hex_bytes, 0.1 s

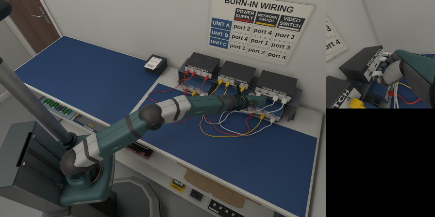R 399 799 676, 39 51 77, 89 0 -45, 7, tips 16 31 124, 15 63 125, 6 45 62. Base. Camera 1819, -8 78 62, 100 10 0

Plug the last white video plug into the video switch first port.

803800805800800800FFF800800800800800800800800800800800800
